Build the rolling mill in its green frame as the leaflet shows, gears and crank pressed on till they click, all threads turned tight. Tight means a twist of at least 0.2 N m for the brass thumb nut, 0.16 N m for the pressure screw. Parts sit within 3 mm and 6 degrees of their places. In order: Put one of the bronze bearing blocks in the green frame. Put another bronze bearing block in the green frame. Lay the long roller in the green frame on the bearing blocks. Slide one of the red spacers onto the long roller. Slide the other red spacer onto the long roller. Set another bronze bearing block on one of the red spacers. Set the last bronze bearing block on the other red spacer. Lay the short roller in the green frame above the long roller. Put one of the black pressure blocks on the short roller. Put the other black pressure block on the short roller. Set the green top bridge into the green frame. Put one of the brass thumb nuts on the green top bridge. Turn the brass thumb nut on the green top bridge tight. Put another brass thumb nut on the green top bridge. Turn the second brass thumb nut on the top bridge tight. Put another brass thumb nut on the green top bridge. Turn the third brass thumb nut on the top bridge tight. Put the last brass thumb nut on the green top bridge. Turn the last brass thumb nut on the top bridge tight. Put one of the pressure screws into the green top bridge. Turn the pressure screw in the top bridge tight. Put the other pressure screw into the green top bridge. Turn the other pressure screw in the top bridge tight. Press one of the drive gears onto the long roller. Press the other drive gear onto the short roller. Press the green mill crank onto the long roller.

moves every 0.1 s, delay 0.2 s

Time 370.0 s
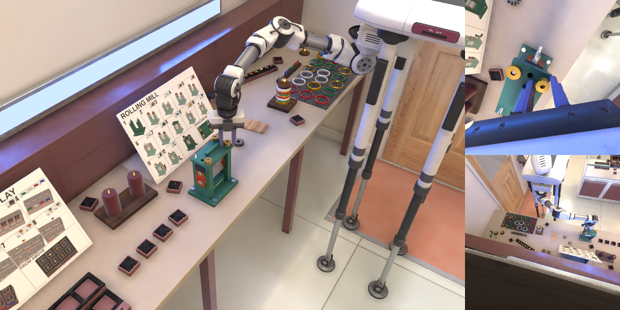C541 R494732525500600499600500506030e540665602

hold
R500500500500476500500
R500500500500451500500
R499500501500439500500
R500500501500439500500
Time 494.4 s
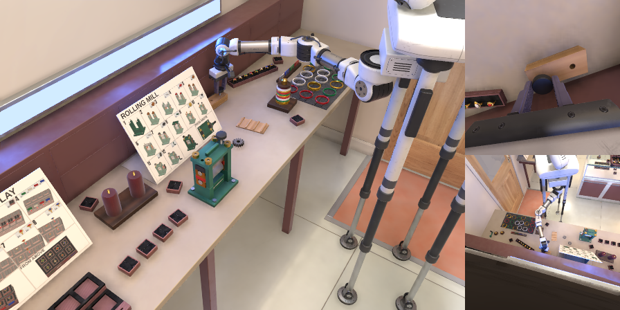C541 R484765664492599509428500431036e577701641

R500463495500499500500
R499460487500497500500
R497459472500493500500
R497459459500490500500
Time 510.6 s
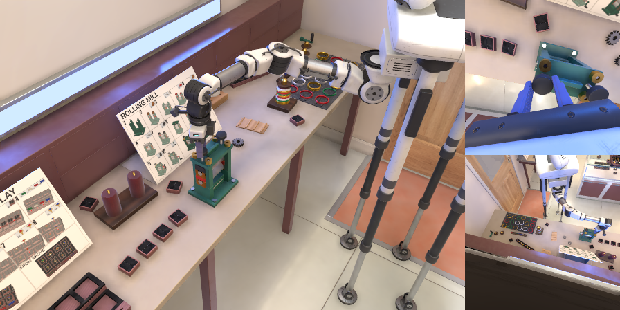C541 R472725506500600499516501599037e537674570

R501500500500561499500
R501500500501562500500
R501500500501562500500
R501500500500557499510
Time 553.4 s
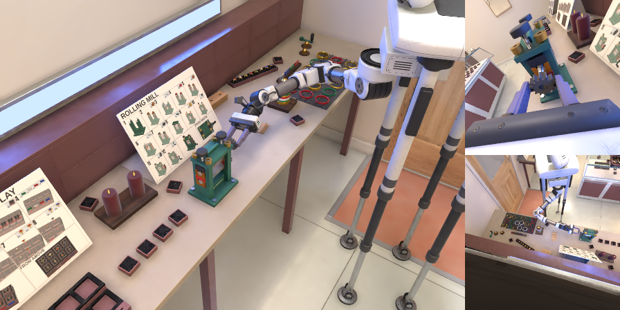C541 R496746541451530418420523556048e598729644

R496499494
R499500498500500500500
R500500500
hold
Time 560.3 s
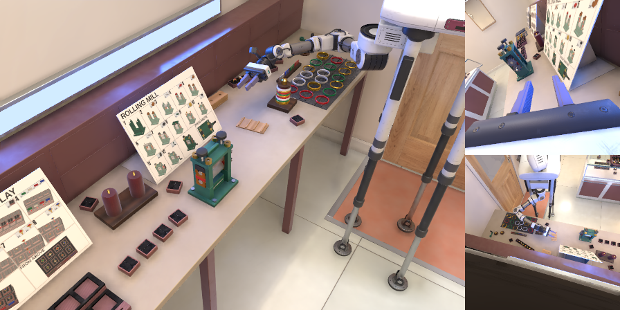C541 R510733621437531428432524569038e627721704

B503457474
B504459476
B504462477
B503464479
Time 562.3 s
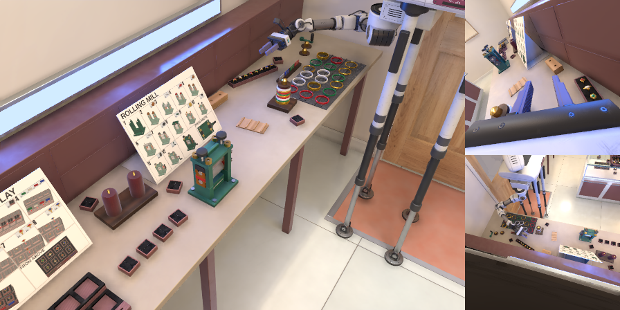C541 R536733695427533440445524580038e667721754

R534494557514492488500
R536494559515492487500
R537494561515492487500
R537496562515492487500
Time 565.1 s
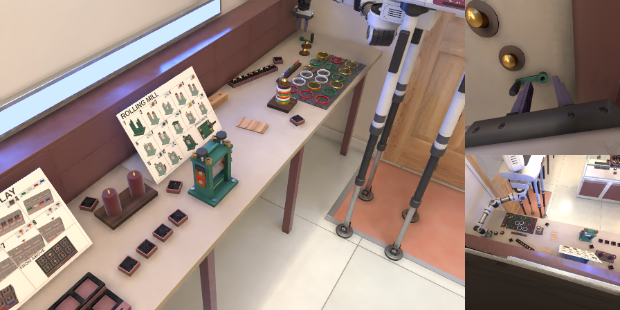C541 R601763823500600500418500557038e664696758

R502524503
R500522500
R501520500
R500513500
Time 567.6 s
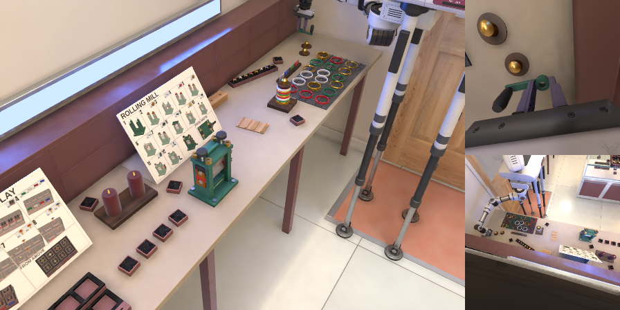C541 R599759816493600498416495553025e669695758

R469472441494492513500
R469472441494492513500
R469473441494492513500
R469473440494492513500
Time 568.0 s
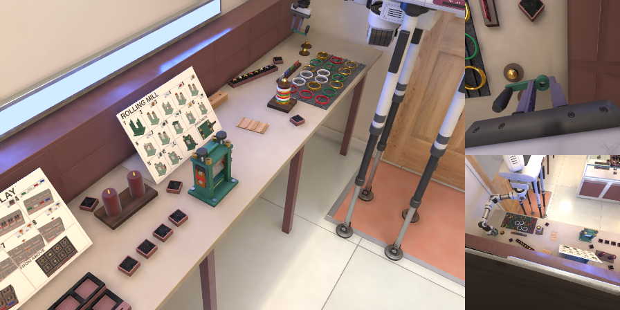C541 R586748792476596489412483544025e679694756

R469474440494492513500
R469475440494491513500
R468479438494491514500e496508501
R468482437495492514500e494512501
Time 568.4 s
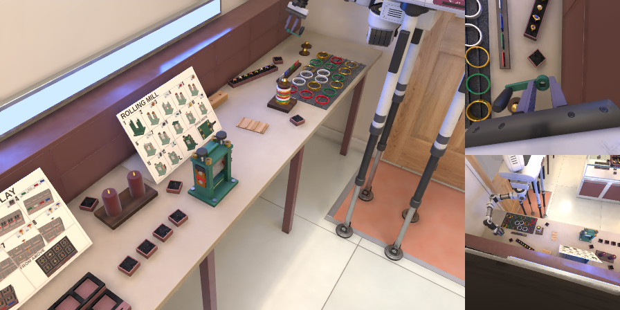C541 R575739771462590480412471537025e683696755

R468487437496492514500e492517501
R468490437496492514500e485517502
R468495436496491514500
R468497436497491514500
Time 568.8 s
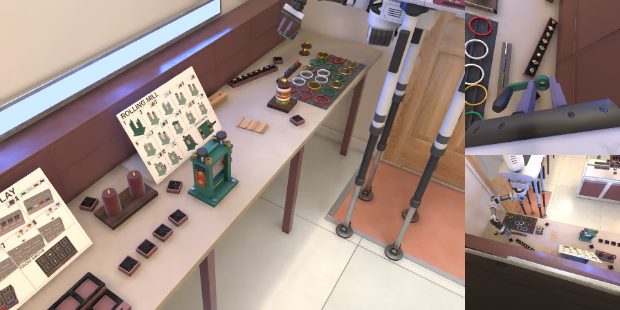C541 R560731743448579468415455528025e681700755

R468496436497492514500
R469497436497492514500
R469497436497492514500
R469498436497492514500
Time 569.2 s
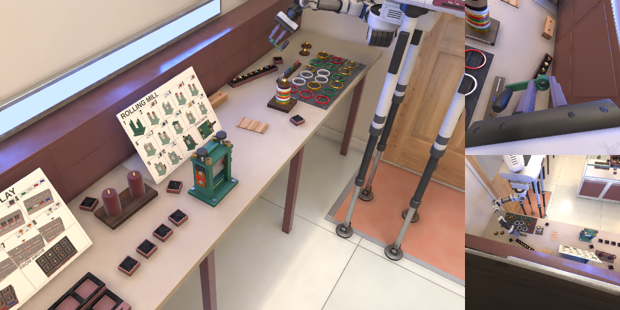C541 R548730720439568460421442521025e672708756

R469497436497492514500
R469497436497492514500
R470498436497492513500
R470498436497492513500
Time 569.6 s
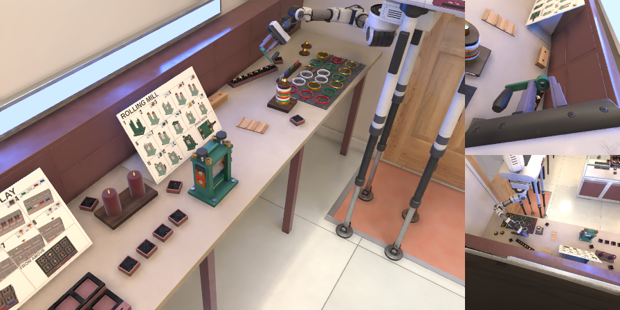C541 R535729694432554450432428515025e658715756

R470498437498492514500
R470498437499492514500
R470498437499493514500
R470498436499493514500
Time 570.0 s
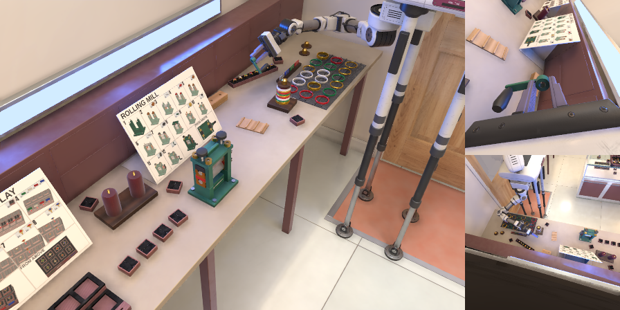C541 R521727665430537439447415509025e639722752

R470499436499492514500
R471499437500492514500
R471499437500492514500
R471499437500493514500
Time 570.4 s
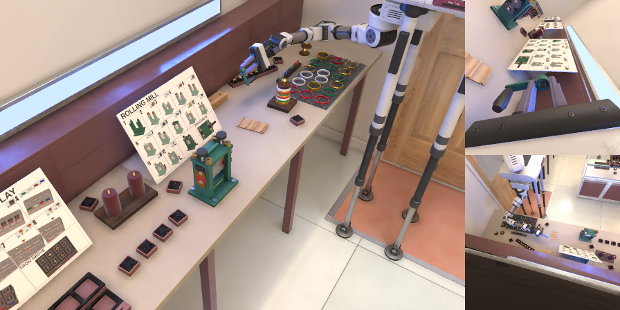C541 R510726642431525432462408506025e618729741

R471499437500493514500
R472499437501493514500
R473499440501493513500
R476500446501493512500
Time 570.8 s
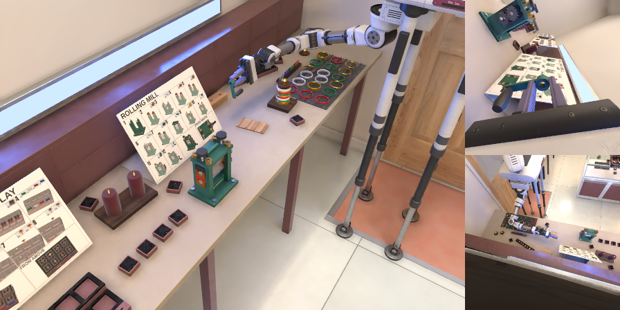C541 R497725613436510424482402502025e599731725

R481500459500495510500
R486499472500497507500
R492500486
hold
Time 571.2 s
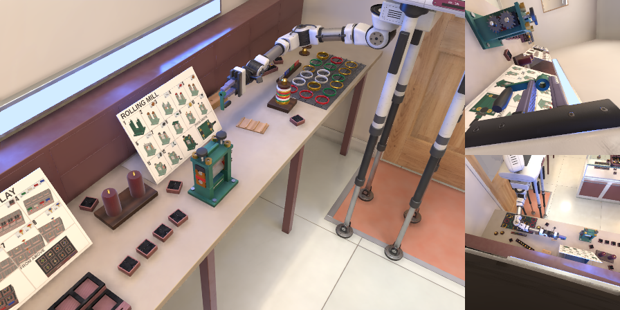C541 R488725593442501419498400501025e583719710

hold
hold
B499501500
B495505500
B486512500
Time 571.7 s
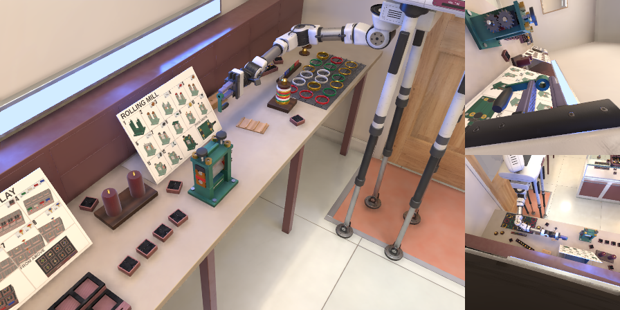C541 R487725591442500418499400500025e581716706

B474521500
R500500498 B464529499
B458535499
R500500499 B455538499
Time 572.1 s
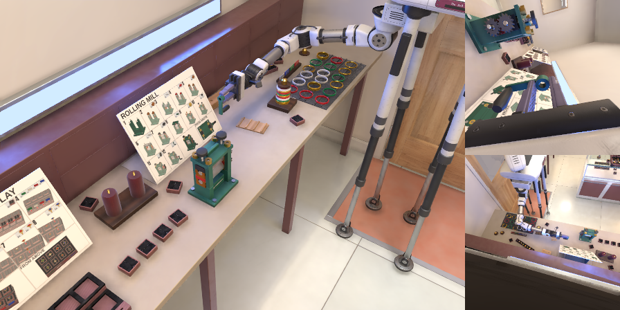C541 R488725585442500418499400500025e582716700

B454539500
B455538500
B459534499
B467527499
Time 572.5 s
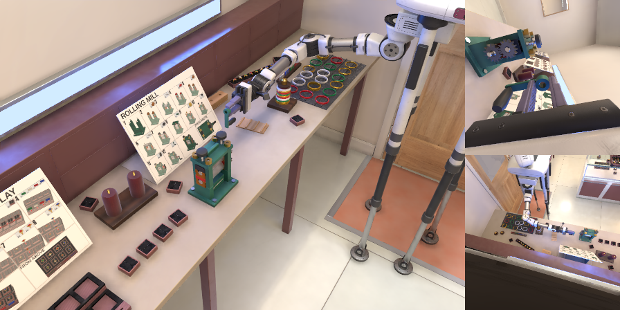C541 R494725562442500418499400500025e589716677

B477519499
B487511500
hold
hold
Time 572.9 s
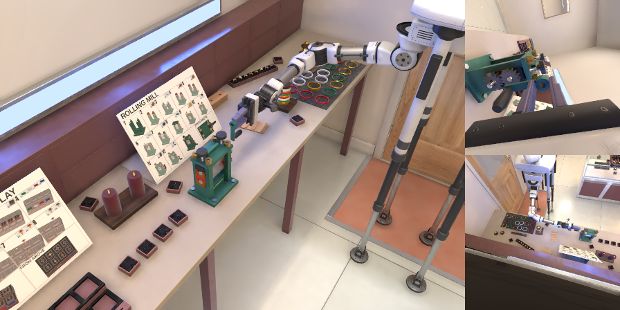C541 R499725544442500419499400500025e594717660

hold
R500512500 B499501500
R501526500
R501541501
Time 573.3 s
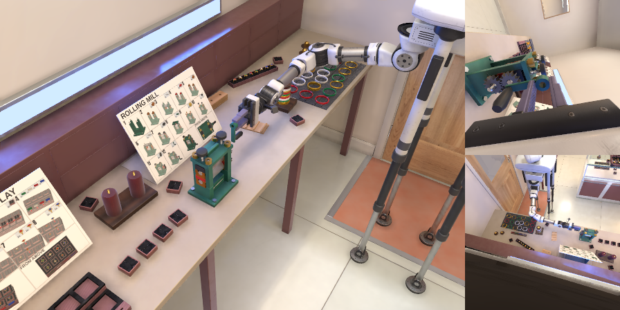C541 R500725543442500419499400500025e594716658

R500548502
R501551502
R501548501
R501539502
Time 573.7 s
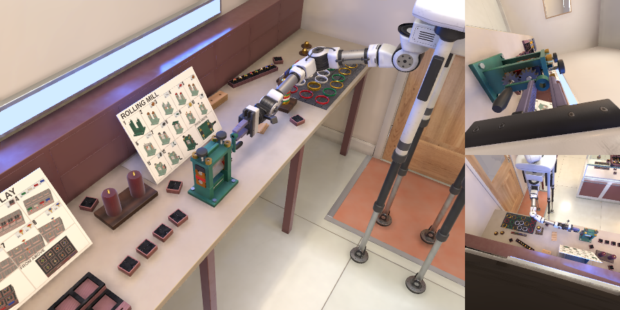C541 R500739543442500419499400500025e595722656

R501528501501499500500
R500514501
R500504500500500501500
hold
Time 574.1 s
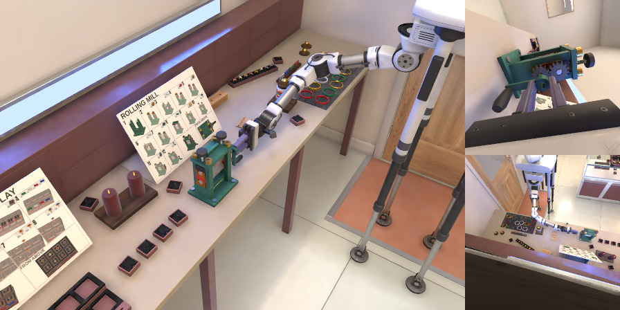C541 R500756544442500418499400500025e595727652

hold
hold
hold
R500499501
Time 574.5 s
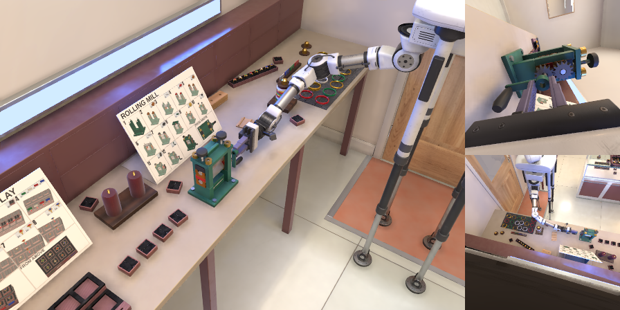C541 R500757544442500418500400500025e595727652

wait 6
R497499498500500499500
R493498495
R492497493500500499500
R493498494
R495498497
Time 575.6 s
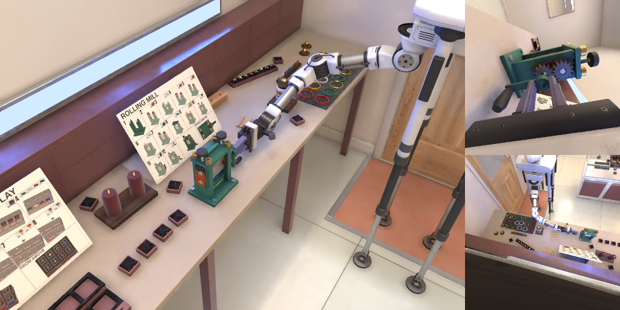C541 R499757543442500418499400500025e594726651

hold
hold
hold
R500500499
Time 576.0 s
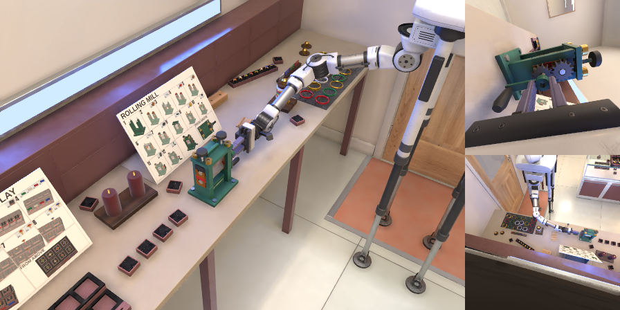C541 R497756542442501418499400500025e592725648

R499500497
R498500495
R497500495
R496500496
R497500496
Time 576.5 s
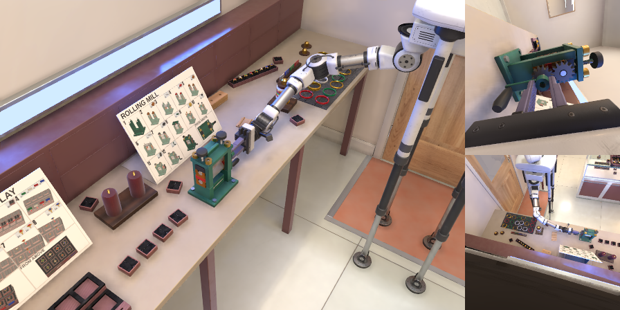C541 R496756540442501418499400500025e592725647

R497500496
R497500496
R497500495
R497500495
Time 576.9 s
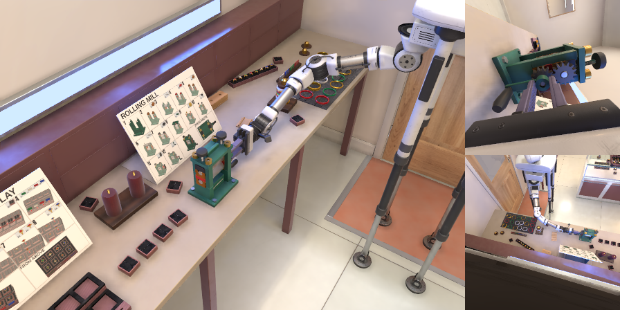C541 R495756539442501418499400500025e591724644

R497500495
R496500495
R497500496
R497501496500501499500
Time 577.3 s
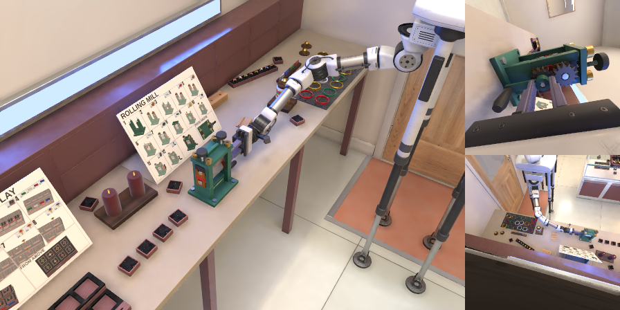C541 R494756537443500418499400500025e590724642

hold
hold
R499500499
R501500502
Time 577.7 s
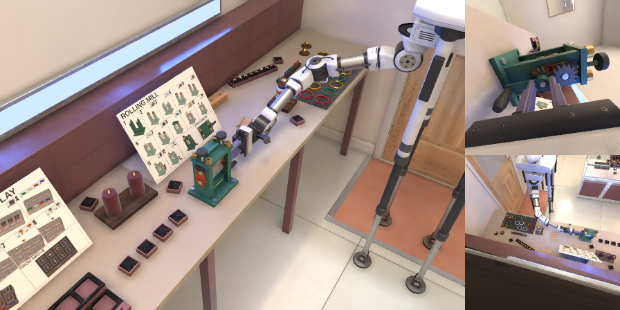C541 R494756537442500418499400501025e590724642

R503500504
R504500505
R504500504
R502500502
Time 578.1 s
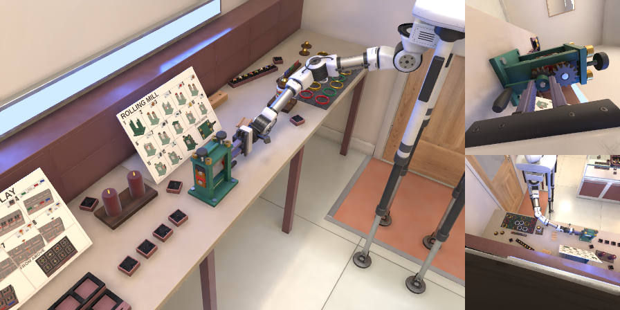C541 R494756537442500419498400501025e591725643

hold
hold
R500499500500500500500
hold
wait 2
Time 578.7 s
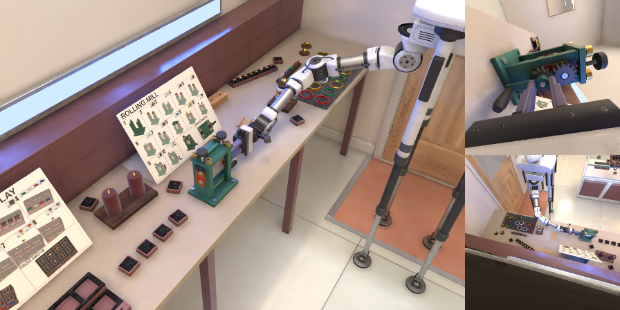C541 R494756538442500419498400501025e591725643

R500500500
hold
hold
hold
R500500500500500500510
R500500500500500500509
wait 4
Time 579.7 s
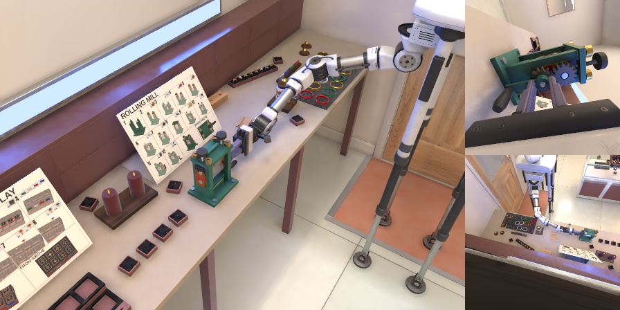C541 R494756538442500419498400501032e591725643

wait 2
R510496511501499500526
R520491521
R525478520
R527468509
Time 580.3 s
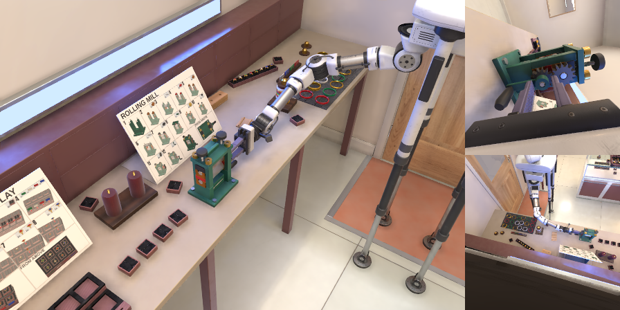C541 R497755540442501418498400500034e592725645

R526461501
R525462499
R521467499
R516475499500500501500
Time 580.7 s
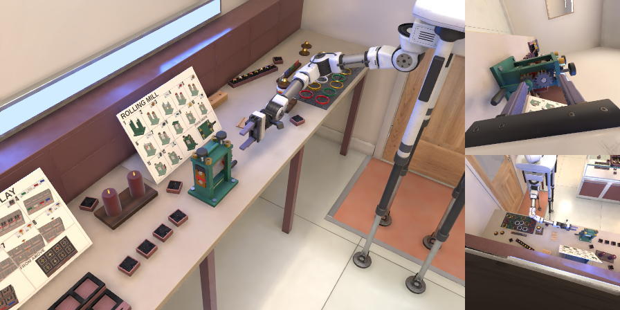C541 R506745544442502418498400499060e599729659

R508486499
R503494500
hold
R500500500
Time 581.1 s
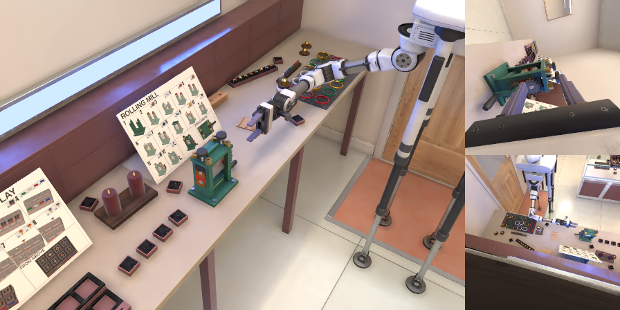C541 R513734543442502418499400499060e606740660

hold
hold
hold
hold
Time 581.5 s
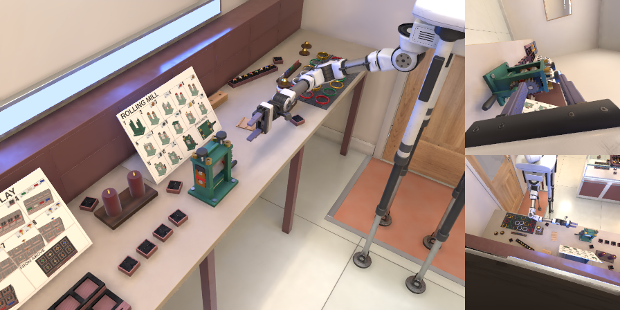C541 R513734543443501418499400499060e605739661

hold
hold
hold
hold
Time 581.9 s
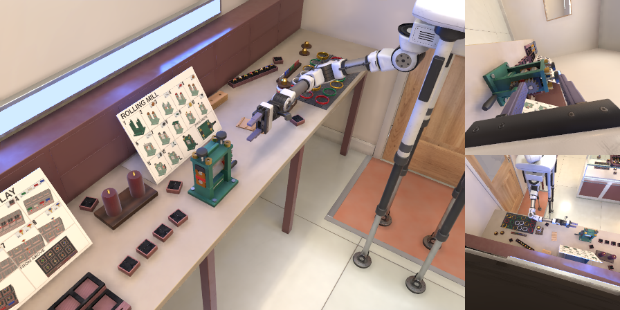C541 R513734543443501418499400499060e605739661

hold
hold
hold
hold
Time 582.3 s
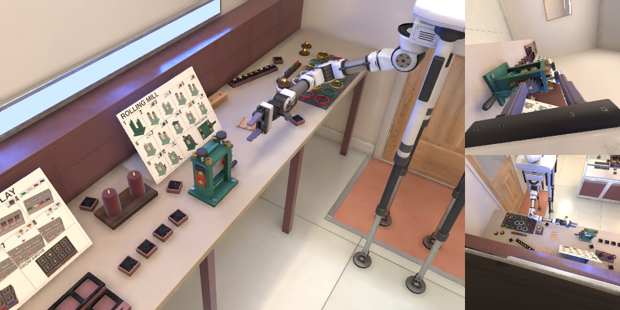C541 R513734543443501418499400499060e605739661

done
